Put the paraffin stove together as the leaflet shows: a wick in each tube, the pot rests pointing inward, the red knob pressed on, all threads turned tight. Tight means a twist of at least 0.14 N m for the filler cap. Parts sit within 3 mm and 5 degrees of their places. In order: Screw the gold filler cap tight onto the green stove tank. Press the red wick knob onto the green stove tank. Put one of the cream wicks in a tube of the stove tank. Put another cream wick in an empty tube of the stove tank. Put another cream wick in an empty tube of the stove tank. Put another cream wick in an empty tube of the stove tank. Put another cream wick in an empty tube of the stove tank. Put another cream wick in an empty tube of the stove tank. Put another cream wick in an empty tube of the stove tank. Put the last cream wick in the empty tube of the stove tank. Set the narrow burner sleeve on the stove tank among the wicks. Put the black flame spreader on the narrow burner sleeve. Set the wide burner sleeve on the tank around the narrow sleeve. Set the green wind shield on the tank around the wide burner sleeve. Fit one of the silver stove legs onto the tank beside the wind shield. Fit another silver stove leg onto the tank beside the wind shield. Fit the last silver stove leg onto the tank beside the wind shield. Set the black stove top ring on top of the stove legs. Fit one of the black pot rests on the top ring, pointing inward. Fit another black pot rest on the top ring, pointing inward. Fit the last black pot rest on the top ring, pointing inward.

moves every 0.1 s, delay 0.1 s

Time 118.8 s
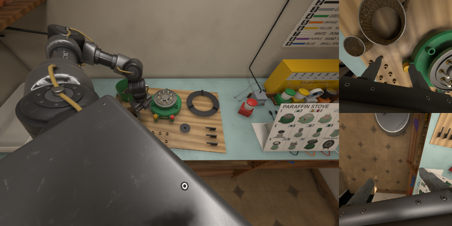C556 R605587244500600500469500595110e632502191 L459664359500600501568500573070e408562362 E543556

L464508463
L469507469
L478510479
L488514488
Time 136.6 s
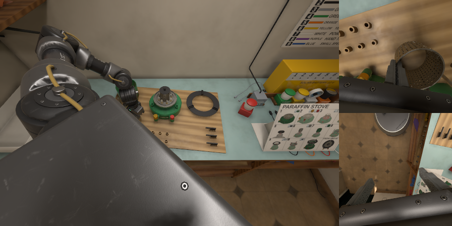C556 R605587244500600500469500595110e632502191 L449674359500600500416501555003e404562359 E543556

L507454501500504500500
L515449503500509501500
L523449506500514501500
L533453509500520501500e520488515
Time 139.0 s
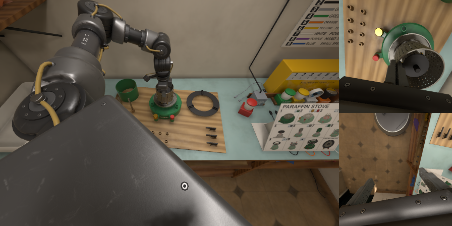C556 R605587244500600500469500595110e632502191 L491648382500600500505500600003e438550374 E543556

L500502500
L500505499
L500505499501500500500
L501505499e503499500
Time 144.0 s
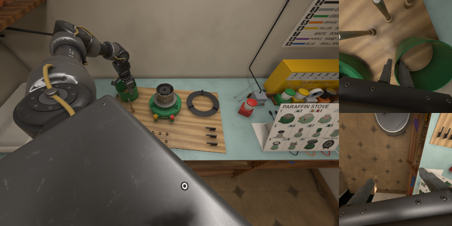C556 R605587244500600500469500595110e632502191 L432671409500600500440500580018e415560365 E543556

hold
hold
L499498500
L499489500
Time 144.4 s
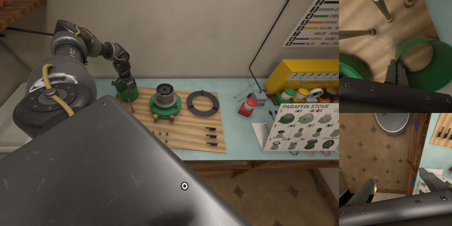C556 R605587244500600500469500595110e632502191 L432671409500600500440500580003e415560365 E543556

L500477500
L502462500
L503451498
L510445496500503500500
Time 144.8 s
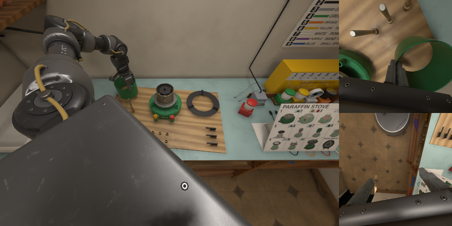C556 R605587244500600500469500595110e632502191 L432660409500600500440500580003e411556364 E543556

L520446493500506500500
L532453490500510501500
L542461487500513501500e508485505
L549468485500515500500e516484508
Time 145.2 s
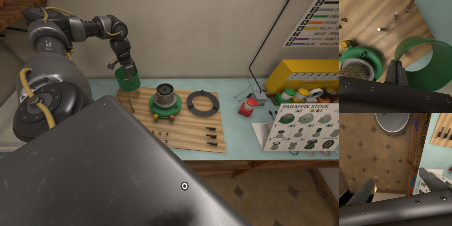C556 R605587244500600500469500595110e632502191 L442639406500600500449500586003e406550361 E543556

L552473483500516500500
L553475482500516500500
L553475481500516500500e529480512
L552476479500516500500e532475511
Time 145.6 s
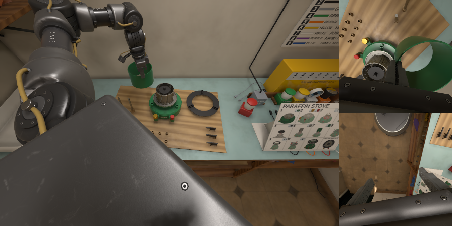C556 R605587244500600500469500595110e632502191 L466626398500600500472500596003e417541367 E543556

L550478477500516500500e532474509
L544482473500516500500e529480507
L536487471500514500500e524487505
L525496470500511500500e515493503
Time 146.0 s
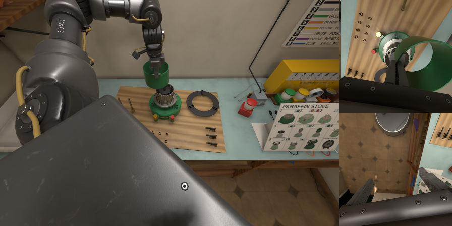C556 R605587244500600500469500595110e631502191 L483620388500600500492500600003e427534370 E543556

L517504472500509500500
L509516479500506499500
L505529487500504499500
L502540495
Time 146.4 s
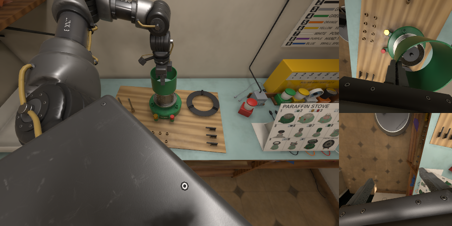C556 R605587244500600500469500595110e632502191 L490625378500600500505500600003e434535372 E543556

L501546499
L500539500
L499528500
L499514500
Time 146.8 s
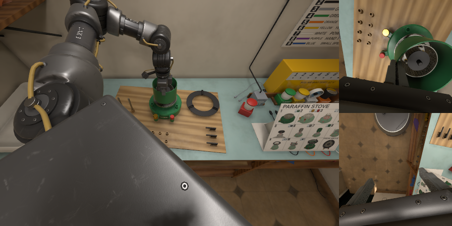C556 R605587244500600500469500595110e632502191 L490642377500600499505501600003e437544373 E543556

hold
hold
hold
hold
L500502500
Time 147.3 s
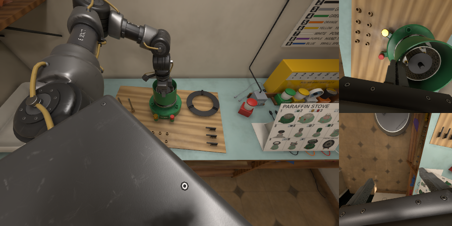C556 R605587244500600500469500595110e632502191 L490643377500600500505500600003e437544373 E543556

L500504500501500500500
L500505500502500500500
L500505500
L500505500
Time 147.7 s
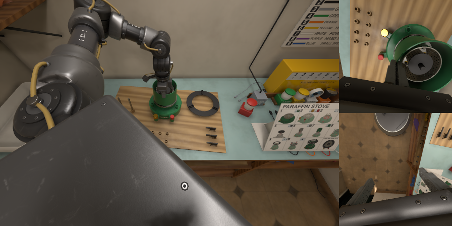C556 R605587244500600500469500595110e632502191 L490645377500600501505499600003e438545373 E543556

L500505500
L500505500
L500504500
hold
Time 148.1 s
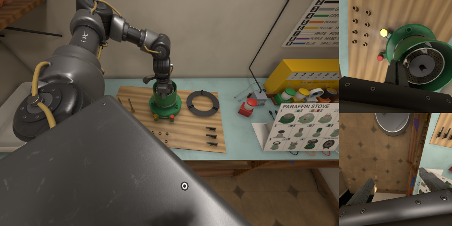C556 R605587244500600500469500595110e632502191 L490647377500600501505499600003e438547373 E543556

L500499500
hold
hold
hold
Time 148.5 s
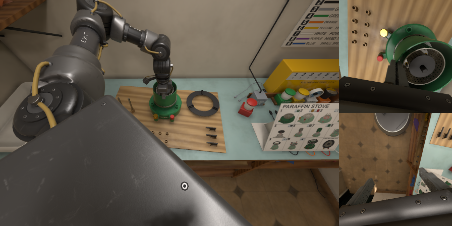C556 R605587244500600500469500595110e632502191 L491648377500600501505499600003e438547374 E543556

hold
hold
L500500500500500500511
hold
hold
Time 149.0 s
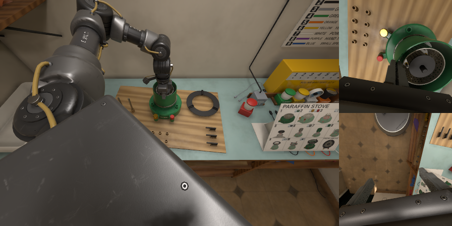C556 R605587244500600500469500595110e632502191 L491648378500600501505499600013e438547374 E543556

hold
L500498500
L500489499
L499482499
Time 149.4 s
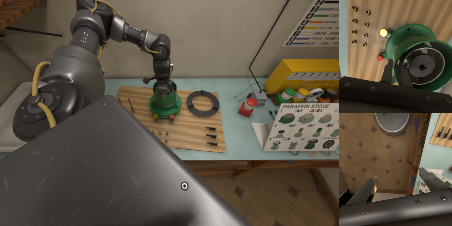C556 R605587244500600500469500595110e632502191 L491646378500600501505499600014e438546373 E543556

L494482500500499500500
L486488501500498500503
L474496504500495500500
L463503505500493500505
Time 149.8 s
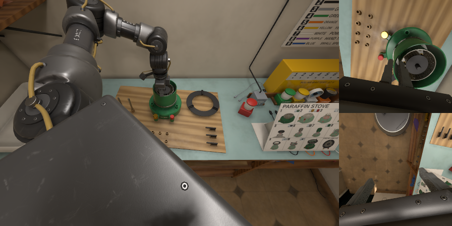C556 R605587244500600500469500595110e631502191 L486640378501600501503499600014e433544373 E543556

L452507506500492500500
L445508507499491500503
L442509507499489500500
L442509507500489501500
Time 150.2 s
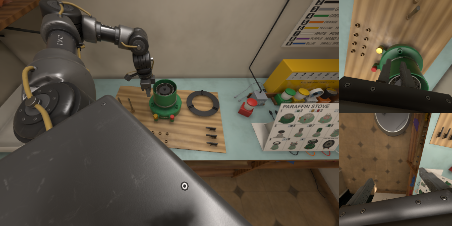C556 R605587244500600500469500595110e632502191 L466643381501600500490500599022e416547367 E543556

L444508506500490501500
L447508506500491500504
L456512505500492500500
L467516504500494500500
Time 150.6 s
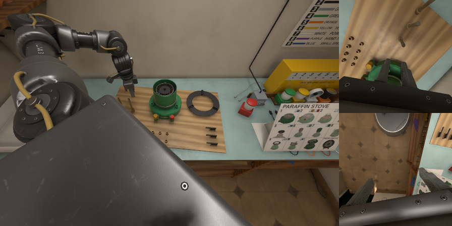C556 R605587244500600500469500595110e632502191 L441648383500600500474500597026e395552354 E543556

L481519503500496501500
L491520502
L498512501
hold
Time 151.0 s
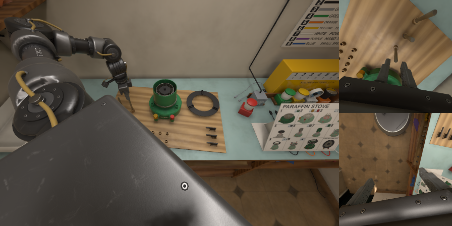C556 R605587244500600500469500595110e632502191 L435655384500600500471500596026e395553353 E543556

hold
hold
hold
L500501500
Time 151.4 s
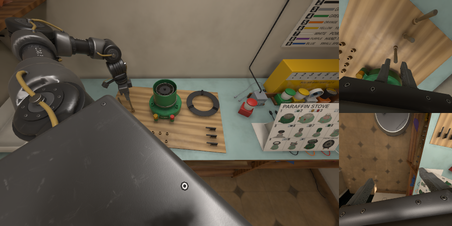C556 R605587244500600500469500595110e632502191 L435655384500600500471500596026e395553353 E543556

L500506500
L500512500
L500517500
L500519500
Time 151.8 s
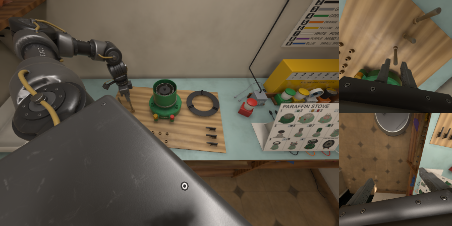C556 R605587244500600500469500595110e632502191 L435659384499600500471500596026e395554354 E543556

L500514500
L500507500
hold
hold
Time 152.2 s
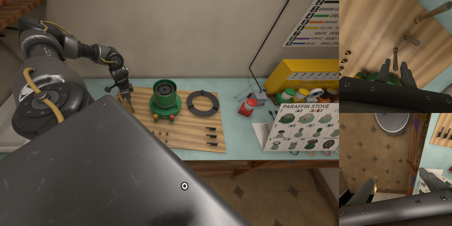C556 R605587244500600500469500595110e632502191 L435664384499600500471500596026e398555356 E543556

L500500500500500499474
hold
L500500500
hold
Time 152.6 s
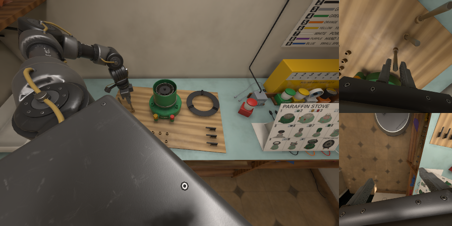C556 R605587244500600500469500595110e632502191 L435664384500600500471500596015e398555356 E543556

hold
hold
L500498500
L500490500
L501481500
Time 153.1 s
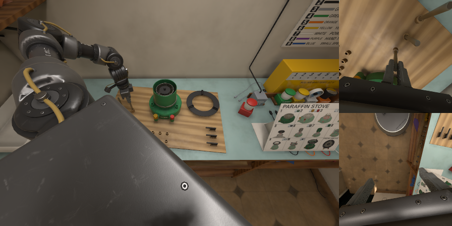C556 R605587244500600500469500595110e632502191 L435663384500600500471500596010e397554355 E543556

L502470499
L505462499
L513463500
L523470500
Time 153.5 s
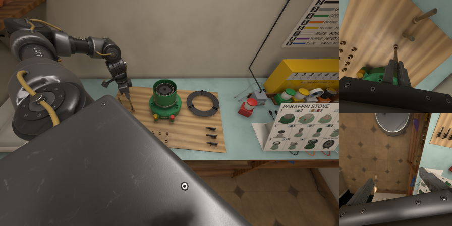C556 R605587244500600500469500595110e632502191 L436652384501600500471500596010e394553352 E543556

L537477501500500501500
L546483502
L550486502
L548488501
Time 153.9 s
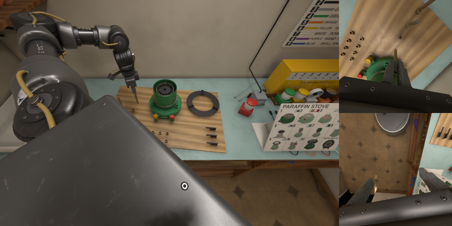C556 R605587244500600500469500595110e632502191 L453641385500600500471500596010e405550361 E543556

L541490500
L530494500
L519502501
L510509501
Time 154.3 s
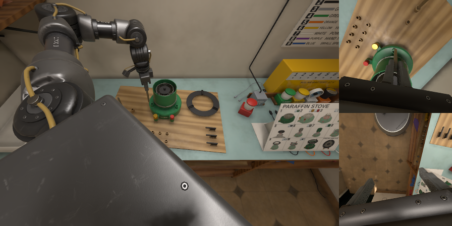C556 R605587244500600500469500595110e631502191 L467638385499600500471500596010e414548366 E543556

L504509500
hold
hold
hold
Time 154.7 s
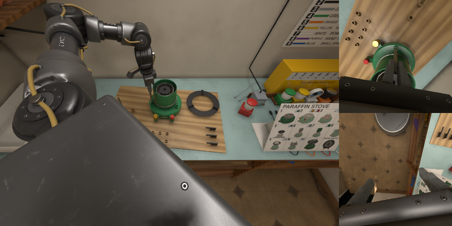C556 R605587244500600500469500595110e632502191 L470640385500600500471500596010e417549367 E543556

hold
L500500500
L500502500
L500504500
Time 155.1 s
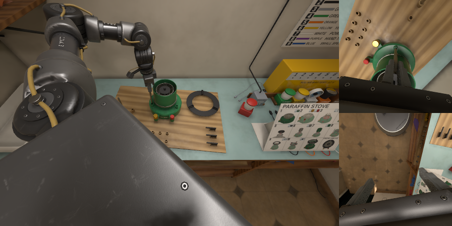C556 R605587244500600500469500595110e632502191 L470640386500600500471500596010e417549367 E543556

L500506500
L500506500
L500505499
L500505499
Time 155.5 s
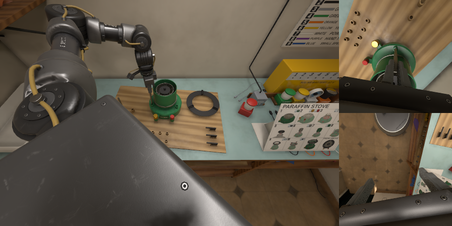C556 R605587244500600500469500595110e632502191 L470643386500600500471500596010e418550368 E543556

L500505500
L500505500
L500506500
L500506500
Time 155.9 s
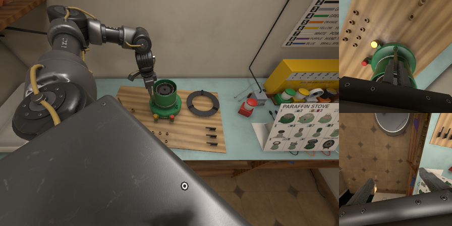C556 R605587244500600500469500595110e632502191 L470645386500600500471500596010e418551368 E543556

L500505500
L500505499
L500505499
L500505500
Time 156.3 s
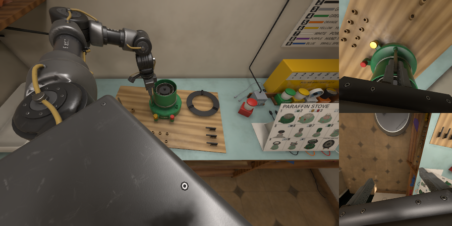C556 R605587244500600500469500595110e632502191 L470648385500600500471500596010e419552368 E543556

L500503500
L500501500
hold
hold
L500501500500500500512
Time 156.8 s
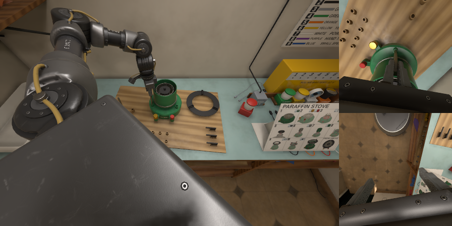C556 R605587244500600500469500595110e632502191 L470649386500600500471500596010e419552368 E543556

hold
hold
L500500500
L500494500
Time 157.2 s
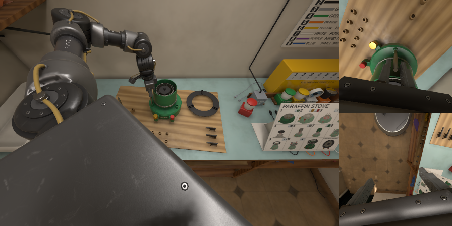C556 R605587244500600500469500595110e632502191 L470649386500600500471500596022e419552368 E543556

L500483500
L498473499500501500500
L495466499500503500500
L488470500500509500500
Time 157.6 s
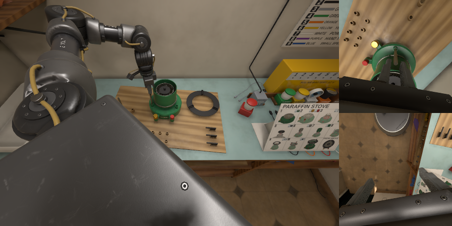C556 R605587244500600500469500595110e632502191 L470641385500600500472500596022e417550367 E543556

L477482501500516500500
L465497500500523500500
L455508500500530500500
L450514500500534500503
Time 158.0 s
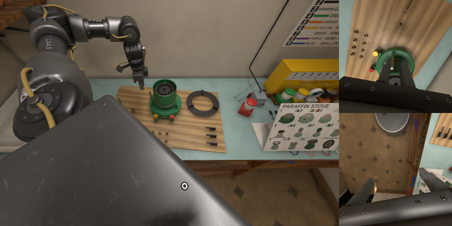C556 R605587244500600500469500595110e631502191 L456636386500600500505500600022e404549360 E543556

L448517500500535501500
L449517501500535501500
L450516501500535500500
L453517500500533500500
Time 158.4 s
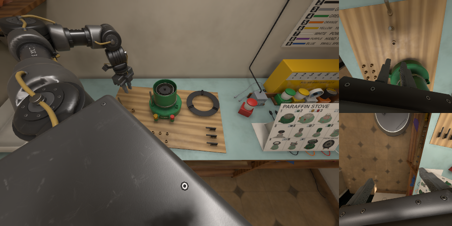C556 R605587244500600500469500595110e632502191 L437642386500600500548500588025e394552353 E543556

L457519500501530500500
L466522500501524500500
L480525500500514500500
L492521500500506501500
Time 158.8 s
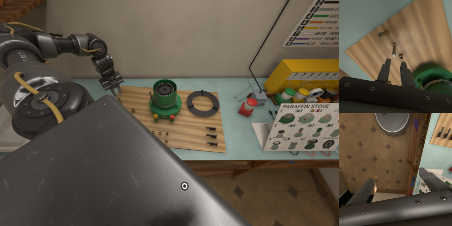C556 R605587244500600500469500595110e632502191 L420651386501600500578500563025e386553345 E543556

L498511500
hold
hold
hold
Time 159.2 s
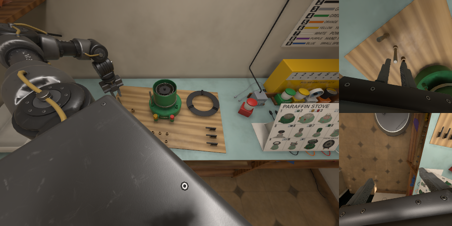C556 R605587244500600500469500595110e631502191 L419655386500600500580501560025e387553346 E543556

hold
L500506501
L500512501
L500518500
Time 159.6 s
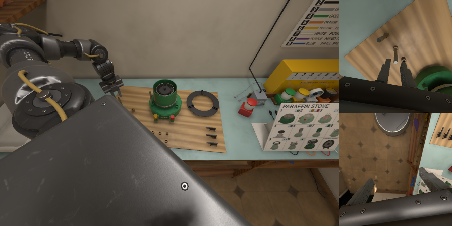C556 R605587244500600500469500595110e632502191 L419657386500600500580500560025e387553346 E543556

L500519499
L500514499
L500507500501500499476
hold
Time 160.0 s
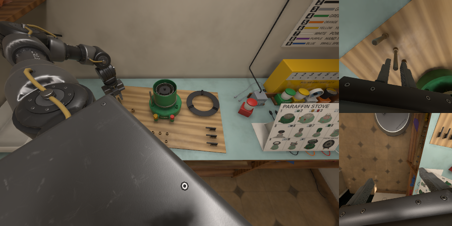C556 R605587244500600500469500595110e632502191 L419664386500600500580500560025e390554349 E543556

L500500500500500500500
hold
L501499500
hold
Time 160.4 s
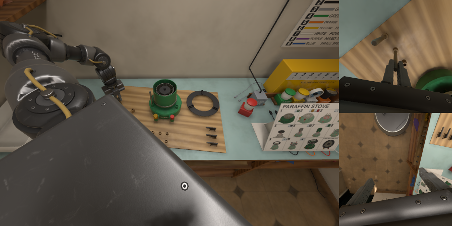C556 R605587244500600500469500595110e632502191 L419664386500600500580500560010e390555349 E543556

L500497500
L500488499
L500476499500501500500
L503463498500503500500
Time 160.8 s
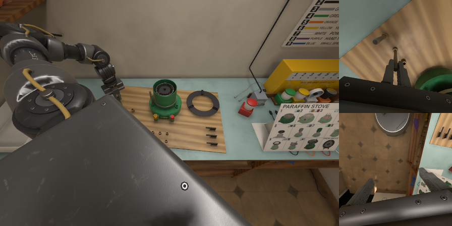C556 R605587244500600500469500595110e632502191 L419661385500600500580500560010e389554348 E543556

L509455497500506500500
L519458494500514500500
L530468490499523500500
L539482487499530501500
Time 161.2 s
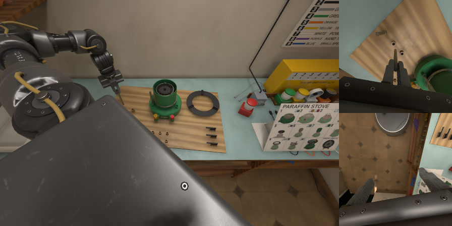C556 R605587244500600500469500595110e632502191 L427642383500600500590499543010e386552345 E543556

L545492486500533500500
L546497486500534500500
L546498485499535500500
Re500500500 L545498484499535500500e529497524
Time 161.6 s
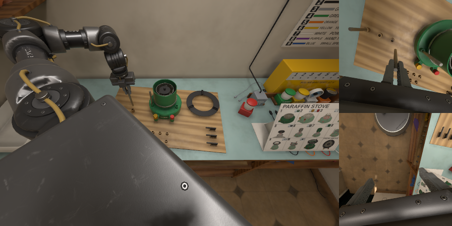C556 R605587244500600500469500595110e632502191 L445640377500600500600500494010e394552353 E543556

L546498484500535500500
L547497486500535499500
L545499485499535500500
L545498486500535500500
